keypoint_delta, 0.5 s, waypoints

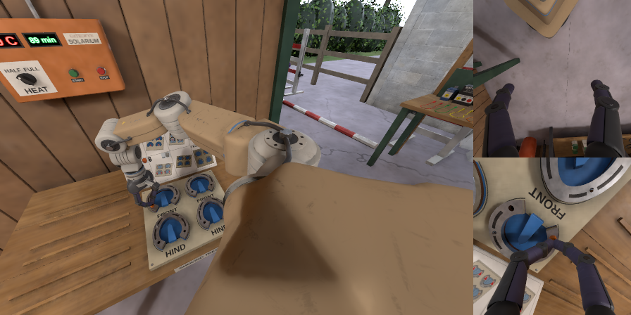R -333 551 407, 0 100 0, -45 0 -89, 0, tips 0 -4 146, 0 7 146. L -359 520 -314, 0 100 0, 41 0 -91, 126, tips 0 74 147, 0 -73 147. Base. Head -75 39. Camera 617, 0 63 78, 100 0 0

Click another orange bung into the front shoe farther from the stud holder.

R500480500499500500499500500t500516491i500475487 L501500499500499501500499501t500500500i500500500 B500500500 E501500
